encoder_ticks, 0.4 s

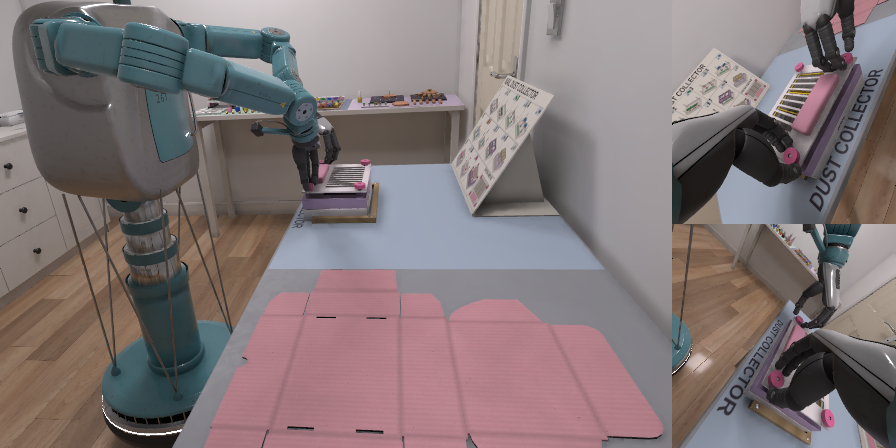R joints 94 37 -108 91 114 -40 -47, 487 -102 93, 0 -1 -100, 8 100 -1, 29, tips 15 25 124, 24 70 126, 6 69 125. L joints 91 39 -107 113 40 -54 69, 488 98 93, 0 0 -100, -90 43 0, 29, tips 15 -25 124, 24 -69 125, 6 -69 125. Torso joints 298. Base. Camera 683 -1117 418, -12 91 -39, 99 11 -6
3114,2474,814,3089,3343,1591,1511,29,15,25,124,24,70,126,6,69,125,3082,2489,826,3338,2507,1439,2832,29,15,-25,124,24,-69,125,6,-69,125,298,0,0,2048

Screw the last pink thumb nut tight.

3045,2327,927,2817,3463,1207,985,29,15,25,124,24,70,126,6,70,125,3012,2357,902,3311,2471,1040,3268,29,15,-25,124,24,-69,125,6,-69,125,299,0,0,2048
